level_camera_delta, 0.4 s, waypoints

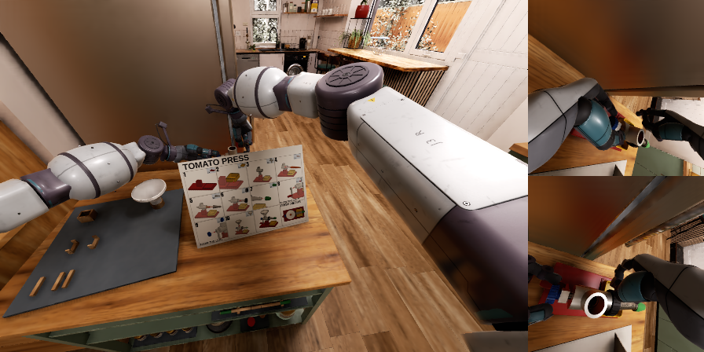R -85 445 686, 12 87 -47, 30 42 86, 0, tips 44 96 117, 41 136 150, 8 50 80. L -219 446 664, 99 13 8, 15 -69 -71, 21, tips 21 -30 153, 22 -89 155, 9 -54 92. Base. Head -10 41. Camera 594, 0 66 75, 100 0 0

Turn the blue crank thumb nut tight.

R500500499t500500500i500500500m500500500 L497538502500500500499t500500500i500503500m500501499
